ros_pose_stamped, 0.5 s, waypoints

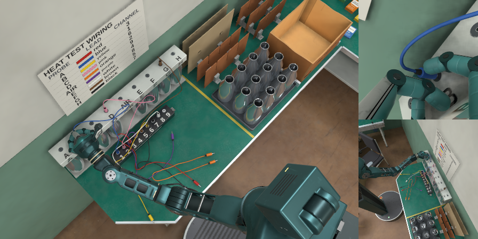R 802 50 258, 91 -19 -38, -37 5 -93, 23, tips 0 29 104, 15 8 135, -11 7 135. Base. Camera 204 224 1505, 21 -33 -92, -84 -54 1
pose: {position: {x: 0.8016, y: 0.0501, z: 0.2577}, orientation: {x: -0.530, y: 0.638, z: -0.439, w: 0.345}}
gripper: {position: 0.0229}
thumb: {thumb_x: 0.0000, thumb_y: 0.0293, thumb_z: 0.1035}
index: {index_x: 0.0145, index_y: 0.0084, index_z: 0.1353}
middle: {middle_x: -0.0115, middle_y: 0.0066, middle_z: 0.1354}
base: {forward: 0.0000, left: 0.0000, turn_left: 0.000}

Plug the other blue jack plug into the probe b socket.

pose: {position: {x: 0.7933, y: 0.0512, z: 0.2760}, orientation: {x: -0.540, y: 0.660, z: -0.405, w: 0.331}}
gripper: {position: 0.0234}
thumb: {thumb_x: 0.0000, thumb_y: -0.0094, thumb_z: 0.1307}
index: {index_x: 0.0249, index_y: 0.0147, index_z: 0.1359}
middle: {middle_x: -0.0225, middle_y: 0.0133, middle_z: 0.1361}
